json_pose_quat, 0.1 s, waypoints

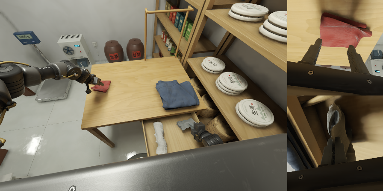R 333 -380 775, 71 -1 -70, -70 1 -71, 3. L 717 254 889, 45 -15 -88, 31 95 0, 56. Base. Head -9 54. Camera 122 -11 1503, 58 -9 -81, -15 -99 0
{"right": {"position": [0.333, -0.380, 0.775], "rotation": [0.272, -0.647, 0.658, -0.274], "gripper": 0.003}, "left": {"position": [0.717, 0.254, 0.889], "rotation": [0.240, 0.152, 0.958, -0.038], "gripper": 0.056}, "base": [0.000, 0.000, 0.000], "head": [-0.149, 0.949]}

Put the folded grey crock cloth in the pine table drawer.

{"right": {"position": [0.323, -0.377, 0.771], "rotation": [0.277, -0.642, 0.657, -0.283], "gripper": 0.000}, "left": {"position": [0.716, 0.255, 0.890], "rotation": [0.236, 0.150, 0.959, -0.037]}, "base": [0.000, 0.000, 0.001], "head": [-0.151, 0.949]}
